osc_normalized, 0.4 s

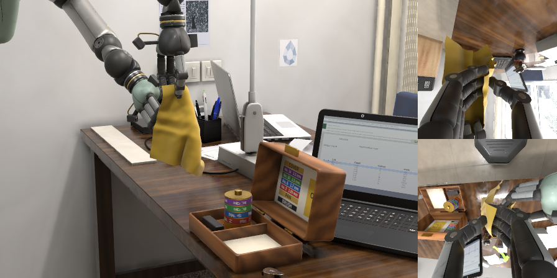R 473 2 277, 2 -14 -99, -10 98 -14, 0, tips 0 -8 144, 23 7 146, 0 9 146, -23 8 146. L 483 55 182, 47 -66 -59, 81 58 0, 0, tips 0 9 143, 23 -7 145, 0 -9 145, -23 -7 145. Base. Camera 113 -1430 529, 28 93 -24, 96 -29 0

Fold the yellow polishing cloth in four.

[0.000, 0.000, 0.000, 0.000, 0.000, 0.000, 1.00, 0.000, 0.000, 0.000, 0.000, 0.000, 0.000, 0.000, 0.000, 0.000, 0.000, 0.000, 0.000, 0.000, 0.000, 0.000, 0.000, 0.000, 0.000, 0.93, 0.000, -0.005, -0.004, 0.000, 0.005, 0.003, 0.000, 0.004, 0.001, 0.000, 0.005, 0.003, 0.000, 0.000, 0.000]
